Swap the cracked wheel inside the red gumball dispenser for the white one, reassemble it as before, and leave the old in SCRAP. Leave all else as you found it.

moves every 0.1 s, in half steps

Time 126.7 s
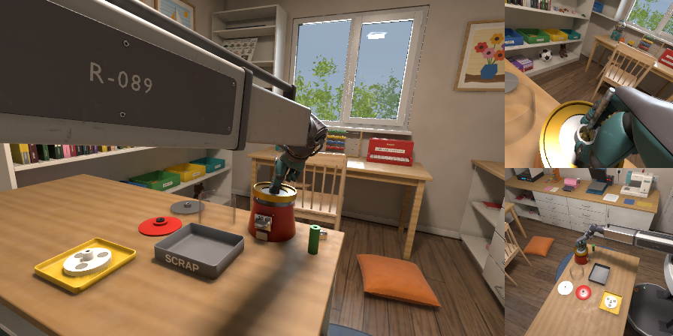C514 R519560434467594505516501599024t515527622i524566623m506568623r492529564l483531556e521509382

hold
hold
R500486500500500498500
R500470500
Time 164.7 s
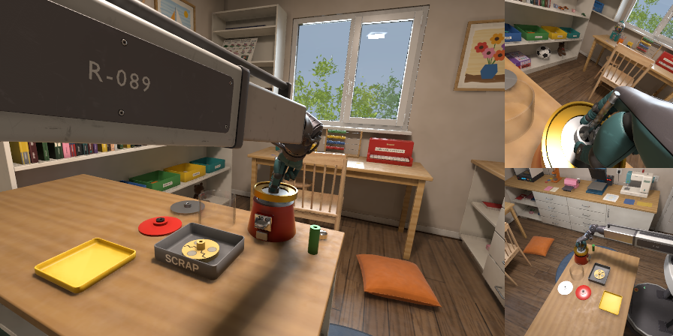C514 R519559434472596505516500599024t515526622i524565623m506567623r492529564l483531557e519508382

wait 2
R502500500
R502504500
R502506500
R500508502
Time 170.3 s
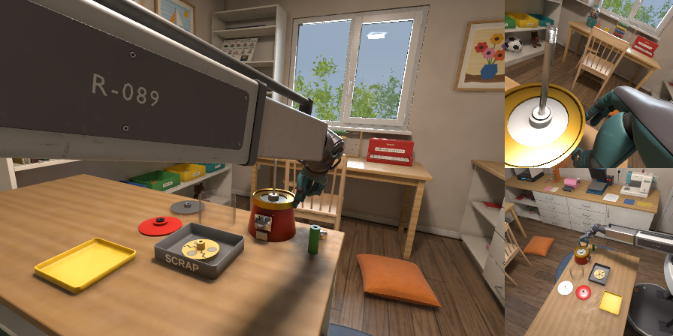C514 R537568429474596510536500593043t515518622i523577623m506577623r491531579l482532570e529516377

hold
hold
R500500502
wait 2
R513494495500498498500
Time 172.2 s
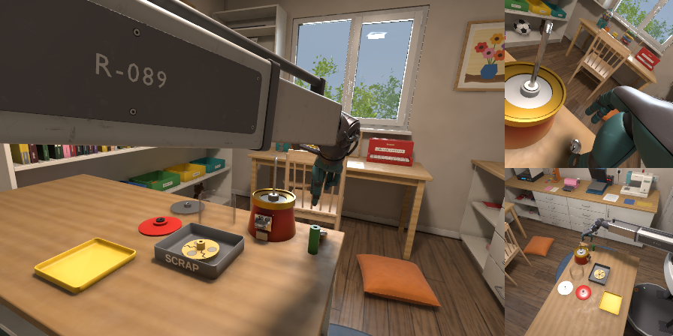C514 R546560419491600502524500597072t514504624i523595620m506587623r490536588l481533574e533507371

Rt498461482i498531482m498542482r496584520l486573520
Rt500476483i499518486m498528485r500574497l488581491
Ri499508493m499515490l492553479
Rm500506495r501517491l499523480
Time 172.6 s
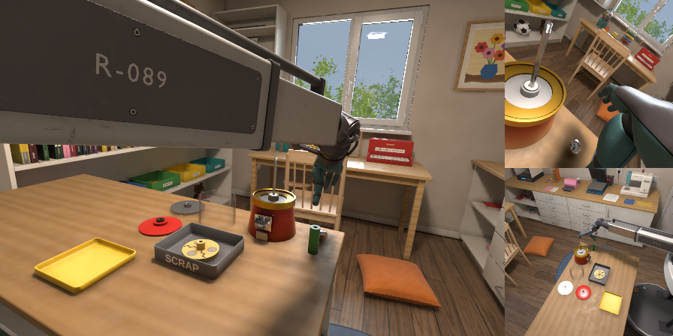C514 R547560419491600502524500597093t514464606i521629601m504629606r488623606l467616586e533507371

Ri500502498r500509494l501508490
R499496496500498498500t500503501i500495504m500496504r500500502l504497503
R496490484499496496500t500507504i500491507m500491508r500494506l504493509
R493478469499496494500t500509507i500489510m500489510r500489509l503492509
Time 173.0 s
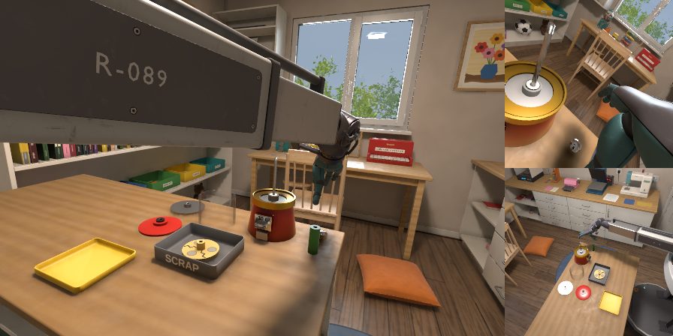C514 R546559418492600502523500597093t515466607i521626603m504627607r488627605l470619583e532506370

R492466455498494492500t500510508i500489509m500489509r500489509l502493507
R490466447498492492500t500512508i500489508m500489508r500489508l501492507
R491482451498492492500t500511506i500489507m500489507r500489507l500492507
R494508463497494495500t501509505i500489507m500489507r500489506l500491507
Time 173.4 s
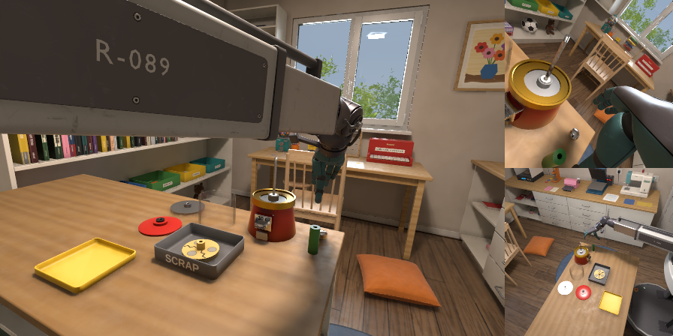C514 R544553408498600501518499598093t515479616i521612614m504613618r488613615l472609593e528501360

R497536478497496497500i500489506m500489505r500489504l500492506
R498560490t500503501i500489505m500489503r500489502l500492505
R500572498t500503500i500490503m500489500r500489501l500492505
R500566502t500506502i500492502m500489500r500490500l501493504
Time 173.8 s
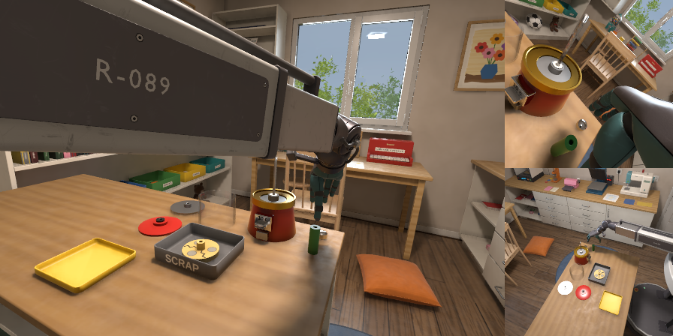C514 R544564404499600500516500599093t515486620i521599621m504599623r488599620l471599600e527509358

R500550502t500508502i500492502m500489500r500490500
R500530500t500510502i500498501m500489500r500489500l500495502
Rt500510501i500497501m500489500r500489500l500494502
Rt500510500i500495501m500489500r500489500l500492503
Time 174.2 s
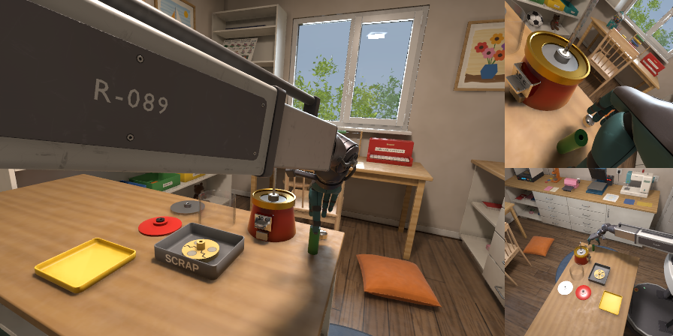C514 R544571404499600500516500599077t515497622i521593622m505585623r488585620l472591603e527515358

R500500502t500510500i500492501m499495500r500496500
Rt500510500i500490501m499496500r500496500l500495502
Rt500511500i500490500m500498500
Rt500511500i500497500l500496501
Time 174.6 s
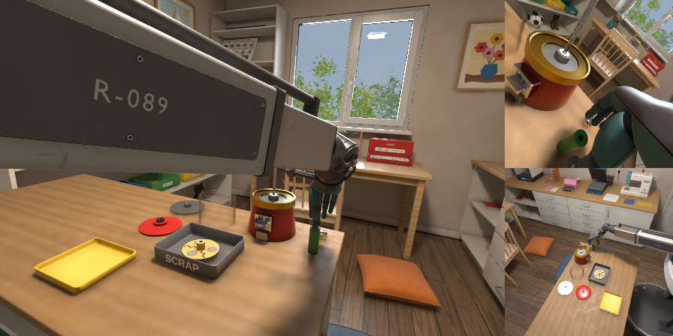C514 R544571404499600500516500599055t515509622i521581623m504579623r488579620l472585606e527516358

Rt500506500i500499500l500495501
Ri500498500
Rt500502500i500498500
hold
Rt500499500i500503500
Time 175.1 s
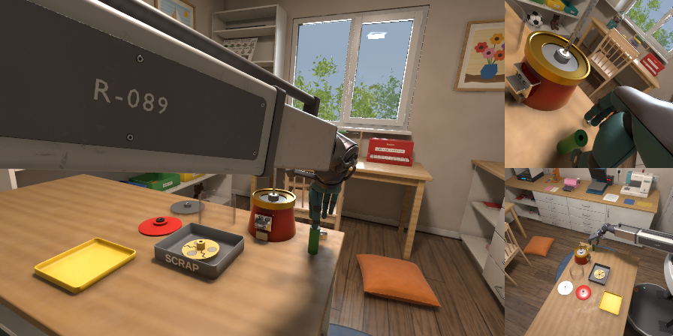C514 R544571404499600500516500599047t516517622i521579623m504578623r488578620l472580607e527515358

R502502500t500506499i500499500m500498500
R502508500t499501500i500501500m499500500
R500514500i500499500
R500516502t500498500i500498500m500501500
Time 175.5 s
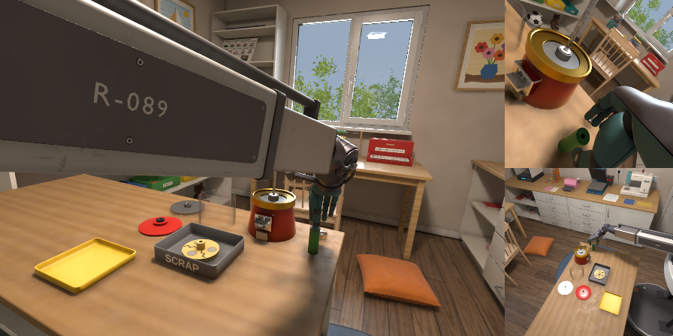C514 R544573404499600500516500599045t515518622i521579623m504577623r488578620l472580607e528517358

R500516502500498498500i500498500l501499500
R500516502
R500516500
R502516500l500499500
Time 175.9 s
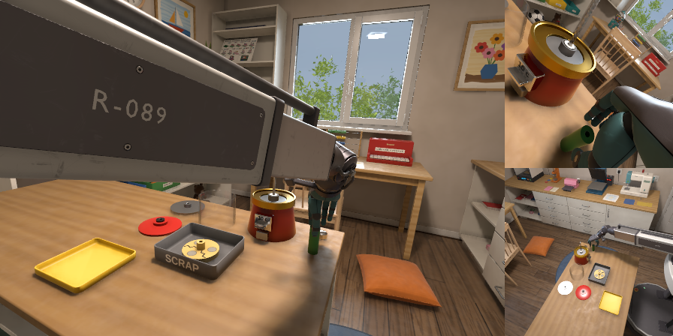C514 R544577404500600500516500599045t515517622i521578623m504578623r488578620l473578607e527520358

R502514500t500503500i500494500m500497500r500497500l500490501
R500514502t500506500i500490500m500493500r500493500l500488501
R500512502t500509500i500490500m500490500r500491500
R500508502t500511500i500492500m500489500r500489500l500494500
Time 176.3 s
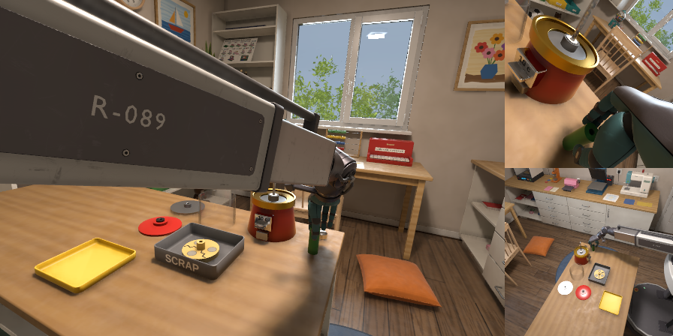C514 R544579404500600500516500599030t515524622i521568623m504569623r488570620l473567608e528522358

Rt500510500i500494500m500494500r500494500
Rt500504500m500495500r500494500
Rt500502499i500496499m500498499r500495500l500498500
Rt501510496i500492498m500496498r500493500l500496500
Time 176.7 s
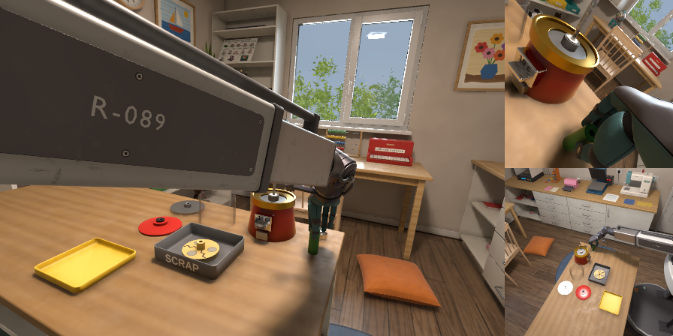C514 R544580404500600500516500599022t515528622i521564623m504565623r488562620l472564608e528522358

Rt502519492i500488497m500495497
Rt502517494i500491498m500495498
Rt501514495
Rt501512496i499490498
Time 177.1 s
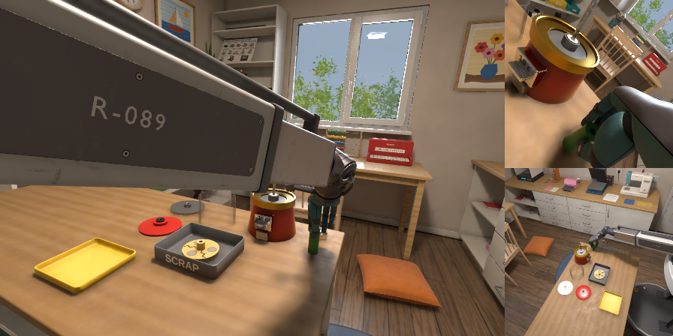C514 R544580404500600500516500599019t516530621i522564623m504565623r488558620l472561608e528522358

hold
R500494500
R500478500
R500456500
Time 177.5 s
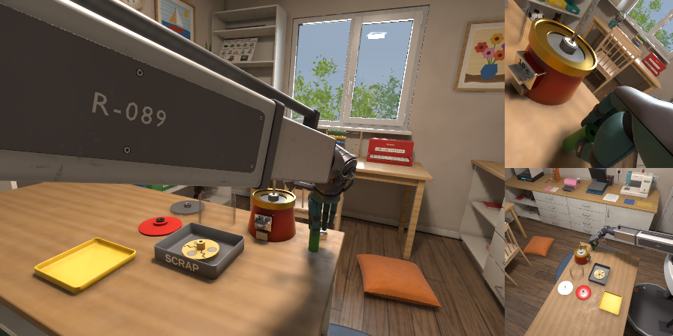C514 R544576404500600500516500599019t515529621i521563623m504564623r488558620l472561608e528521358

R500428500
R500408502
R497396505
R492392510t501517495i499491498
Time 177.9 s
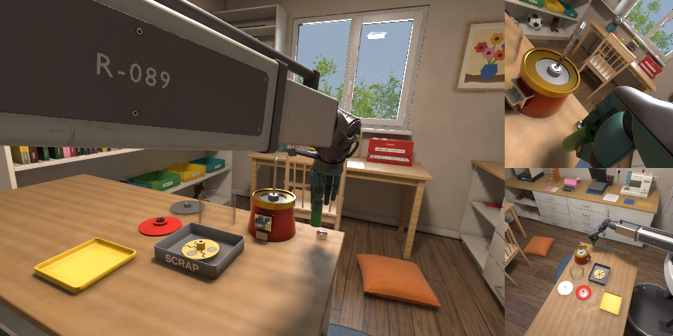C514 R543557405500600500516500599019t515529621i521563623m504564623r488558620l472561608e527506358

R485394516t502519493i499490497m501495498
R479398525t502521492i499488497m501494498
R471402535
R463408543t502519493
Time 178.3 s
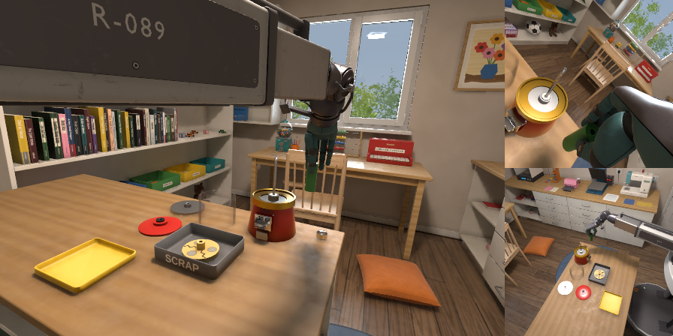C514 R538535411500600499516500599019t515530621i521563623m504565623r488558620l472561608e523487362

R456414551
R449420557
R446428561
R446434561502500502500
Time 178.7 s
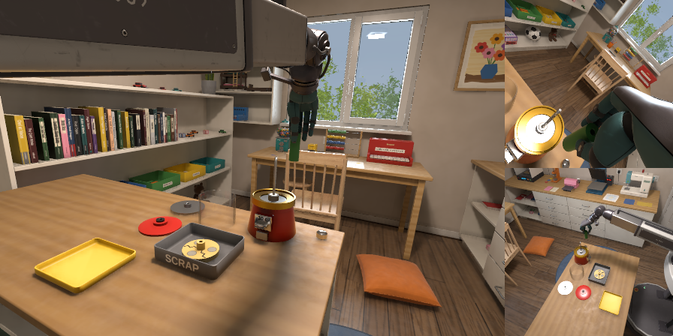C514 R529520421500600499516501599019t515530621i521563623m504565623r488558620l472561608e515472372

R448442559
R454462551
R468496538500500500500
R479520525
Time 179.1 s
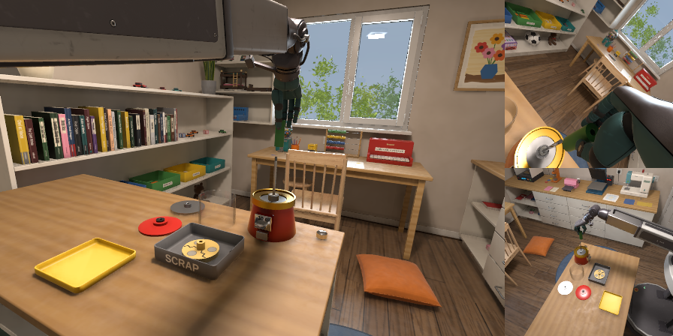C514 R519513432500600500516500599019t515530621i521563623m504565623r488558620l472561608e507466382

R491532512t502518494i499489497
R499530504t502513496i499491498m500495498
R502516502
R502504500
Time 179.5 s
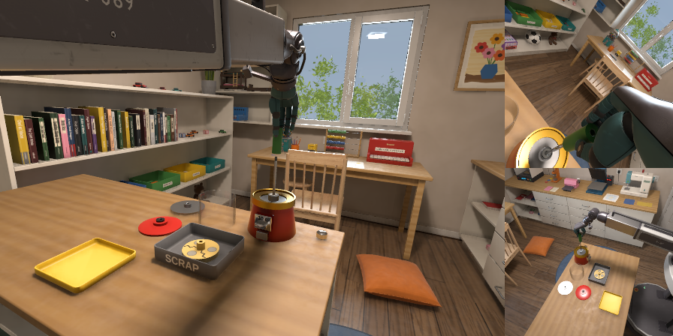C514 R518518433500600500516500599019t515529622i521563623m504565623r488558620l472561608e506470383

R500500500
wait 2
R500502502
R501506504
R501508504
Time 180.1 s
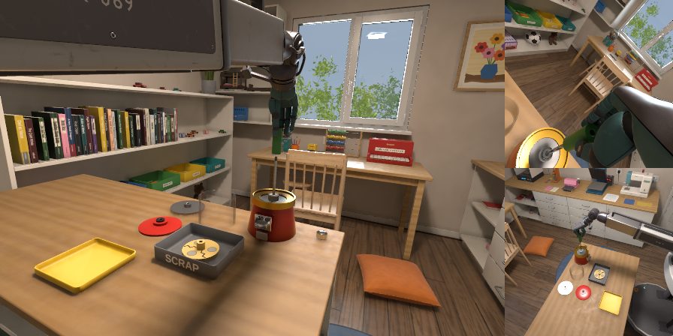C514 R518519434500600500516500599019t515529622i521563623m504564622r488558620l472561608e506471383

R500508502
R500510500
R500510500
R500510500
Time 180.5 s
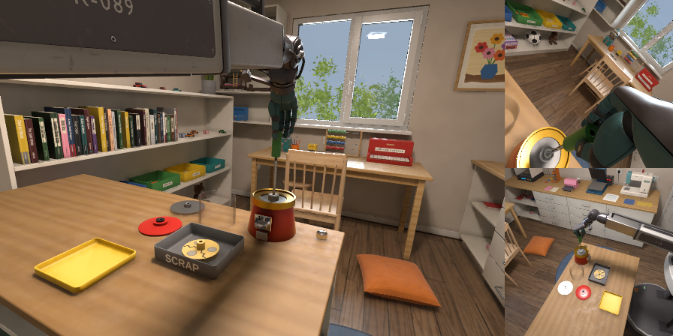C514 R518520434500600500516500599019t515529622i521563623m504564622r488558620l472561608e506473383

R502508500
R502508502
R502508502
hold
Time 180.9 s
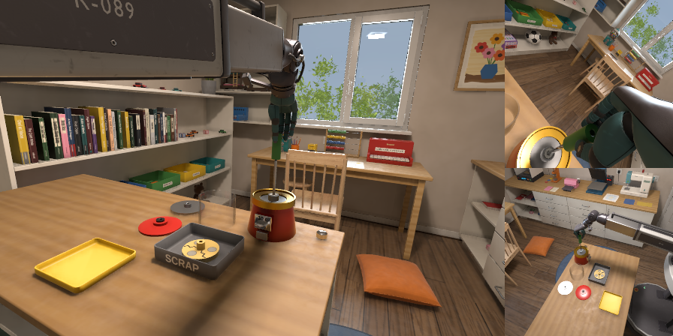C514 R518523434500600500516500599019t515529622i521563623m504564622r488558620l472561608e506474383

hold
hold
R500500500
Rt500514495i500492498m501496499
R500510500
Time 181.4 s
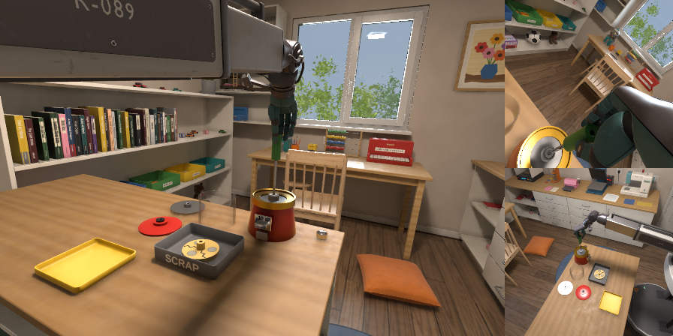C514 R518523434500600500516500599019t515529622i521563623m504565623r488558620l472561608e506474383

R502524500
R502548502
R500568502
R500580500t503515495i499491498m500494498
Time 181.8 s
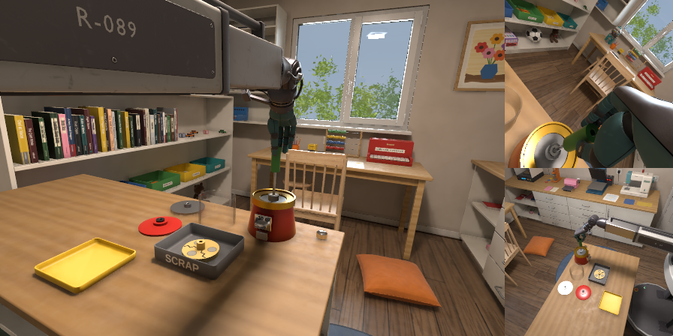C514 R518534434500600500516500599019t514529621i521563623m504565623r488558620l472561608e506482383

R500584500t503514495
R502570500t503516495i499490498
R500552500t503518494i499489498
R500534500t503520493i499488497m501493498
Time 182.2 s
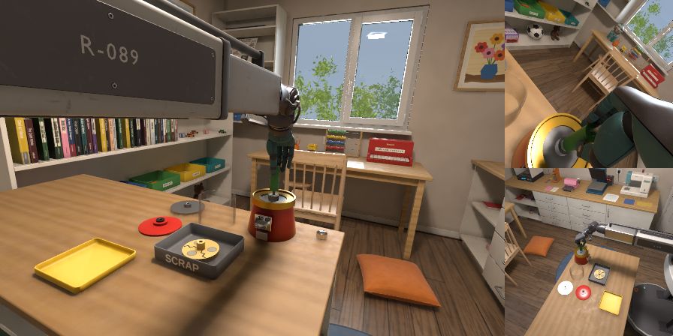C514 R518548434500600500516500599019t515530621i521563623m504565623r488558620l472561608e506495383

R500526500t502515495i499491498m501495498
R502514500t502513496i499492498
Rm500495498
hold
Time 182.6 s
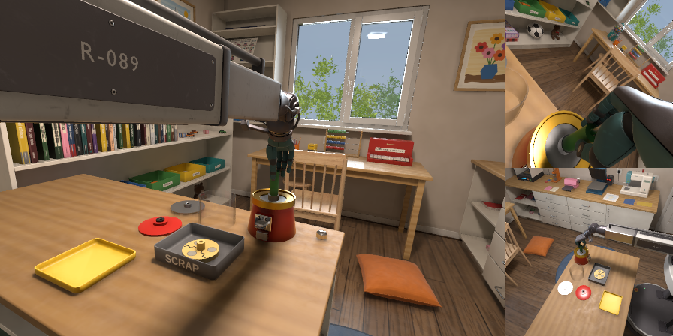C514 R518550434500600500516500599019t515529622i521563623m504565623r488558620l472561608e506498383

R500500500
hold
R500502500
R502506500
R502508500t502515495i500491498
R500500500t503517494i500490497m501494498
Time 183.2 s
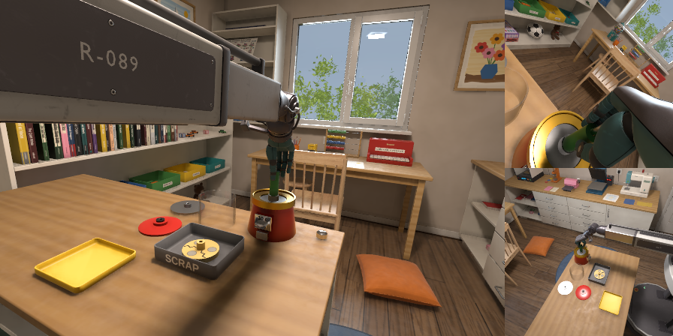C514 R518550434500600500516500599019t515529622i521563623m504565623r488558620l472561608e506498383

Rt503518494i499489497
hold
hold
hold
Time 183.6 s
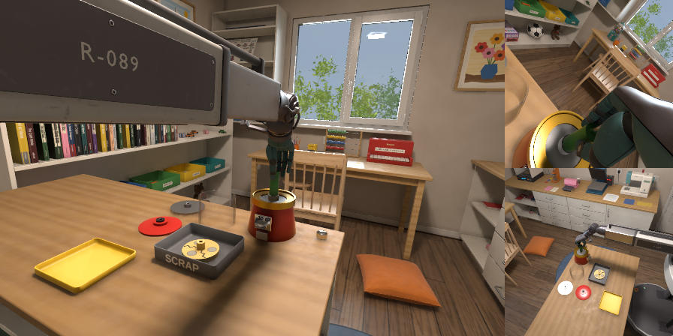C514 R518550434500600500516500599019t516530621i521563623m504565623r488558620l472561608e506498383

hold
Rt501512496i500492498m500495498
R502498500t500504499i500498500m500499500
Rt500499500i500501500m500501500
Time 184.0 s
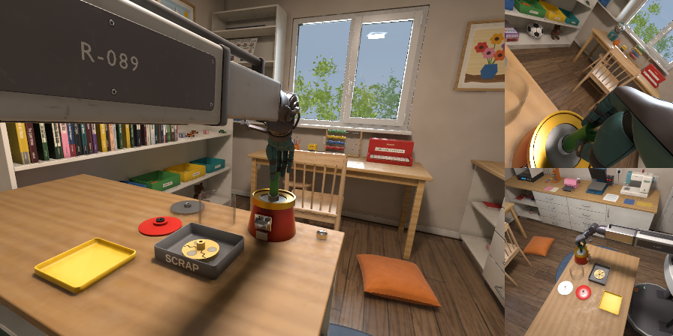C514 R518550434500600500516500599020t515529622i521564623m504566623r488558620l472561608e506498383

Rr500501500l500501500
Rt500499500m500501500r500502500l500502500
R500498502t500499500i500501500
Rt500497500i500503500m500503500r500504500l500504500
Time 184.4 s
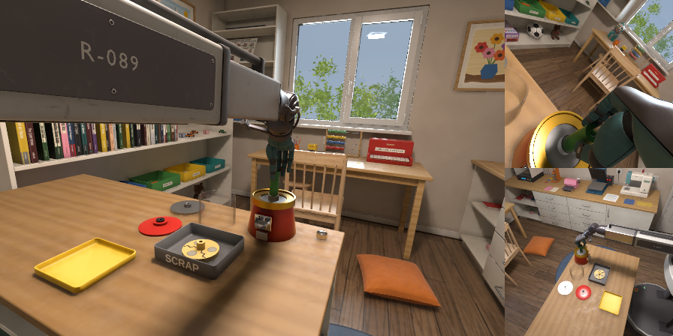C514 R518550434500600500516500599024t515527622i521566623m504567623r488560620l472563608e506497383

R500496500t500493500i500508500m500507500r500509500l500510500
R502484500t500491500i500510500m500509500r500511500l500513500
R502468500t500492500i500509499m500508499r500514500l501511499
R500442500r500511500l500508499
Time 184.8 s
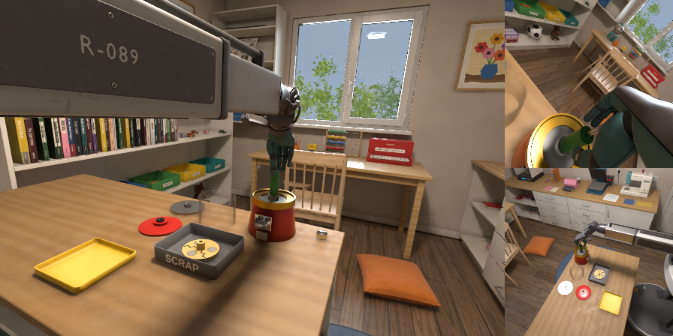C514 R518545434500600500516500599043t515519622i521576623m504577623r488574620l473576607e506494383

R500422500m500502500l500505499
R500410500i500501500
R497410503i500501500m500501500
R483430506t500496500i500504500m500504500r500504500l500504499
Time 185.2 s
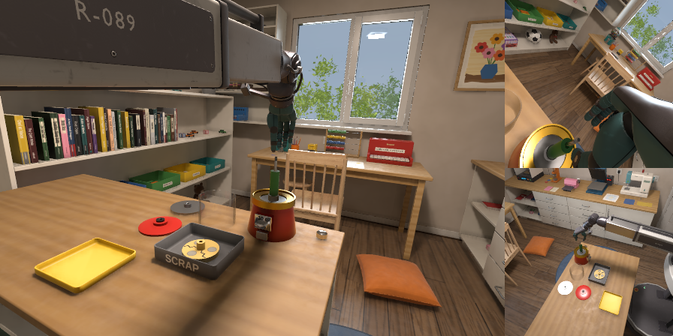C514 R517526434500600500516500599046t515517622i521578623m504578623r488579620l472580607e505479383

R467460509t500493500i500508500m500507500r500507500l500507498
R446494514t500490500i500510500m500510500r500510500l500509497
R426518519500502502500t500489500i500511499m500511500r500511500l500509497
R413532522t500488500i500511499m500511500r500511500l500509497
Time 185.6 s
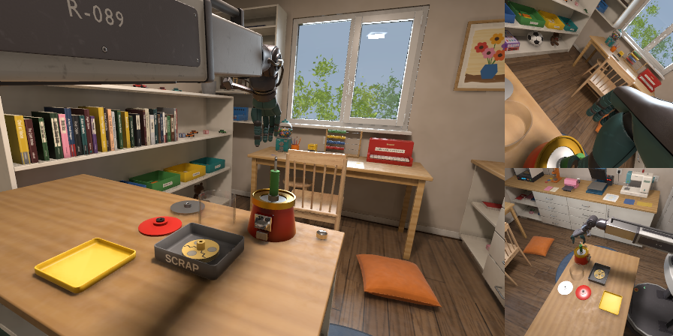C514 R504526437500600500517500599069t515505622i521590622m504590623r488591620l472590604e496476385

R408540521t500489500i500510498m500511500r500511499l500508497
R410546520t500489500i500510498m500511500r500511499l500508496
R415550521t500489499i500510497m500511499r500509500l500507496
R422562520t500488497i500510495m500511497r500510498l500508495
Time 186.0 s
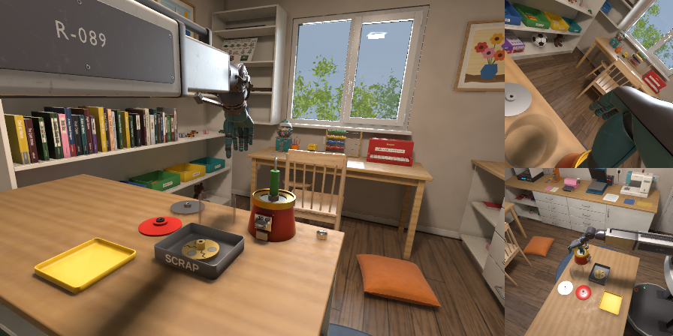C514 R485536442500600500517500599093t515492622i521603619m504604622r488604619l472600599e480484389

R434574517t499489496i500511494m500511495r500511495l499510493
R448584514t502488495i500511493m500511494r500512493l500508494
R461592511t501488496i500509493m500511493r500512492l500509493
R477594505t498489495i500513490m500511492r500511492l499510491
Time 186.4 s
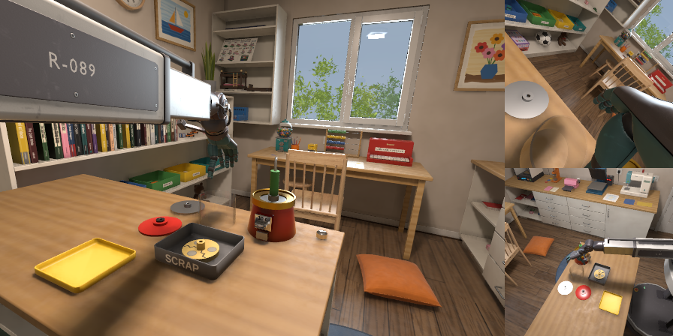C514 R475552444500600500517500599093t516478617i521615613m504616616r488617613l472610592e469499391

R490584502t499493494i500508493m500508494r500508494l498509491
R498564502
R500544502
R502522500t501498497
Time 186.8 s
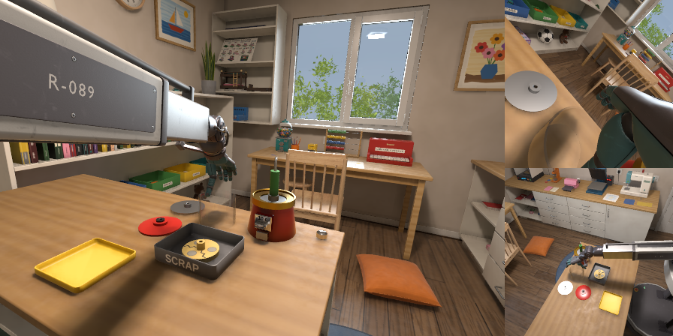C514 R473567444500600500517500599093t515471611i521623606m504624610r488625607l470619584e468511392

hold
hold
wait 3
R504500499
hold
